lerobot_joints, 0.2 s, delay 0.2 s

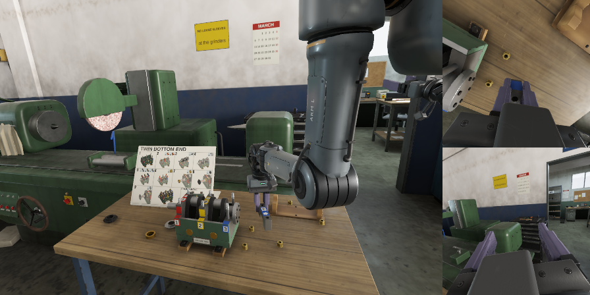R joints 20 54 -63 125 55 -19 23, 535 -207 1333, 97 16 19, 14 -98 10, 80. L joints -3 -1 9 90 6 -86 -11, 406 310 916, 1 0 -100, 8 -100 0, 22. Torso joints 676. Base. Camera -355 419 1370, 96 3 -28, 2 -100 -5
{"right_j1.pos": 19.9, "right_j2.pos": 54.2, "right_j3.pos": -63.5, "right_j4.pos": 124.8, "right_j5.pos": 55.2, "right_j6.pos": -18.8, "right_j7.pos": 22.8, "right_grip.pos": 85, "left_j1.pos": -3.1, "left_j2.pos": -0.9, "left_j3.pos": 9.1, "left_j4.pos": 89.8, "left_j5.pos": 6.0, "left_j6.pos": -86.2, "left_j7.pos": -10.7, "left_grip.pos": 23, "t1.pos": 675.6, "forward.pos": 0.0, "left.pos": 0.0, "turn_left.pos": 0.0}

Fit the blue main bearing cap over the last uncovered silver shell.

{"right_j1.pos": 19.9, "right_j2.pos": 54.1, "right_j3.pos": -63.5, "right_j4.pos": 124.8, "right_j5.pos": 55.2, "right_j6.pos": -18.8, "right_j7.pos": 22.7, "right_grip.pos": 85, "left_j1.pos": -4.7, "left_j2.pos": 0.8, "left_j3.pos": 8.4, "left_j4.pos": 97.1, "left_j5.pos": 23.3, "left_j6.pos": -92.6, "left_j7.pos": 10.7, "left_grip.pos": 0, "t1.pos": 675.8, "forward.pos": 0.0, "left.pos": 0.1, "turn_left.pos": 0.0}
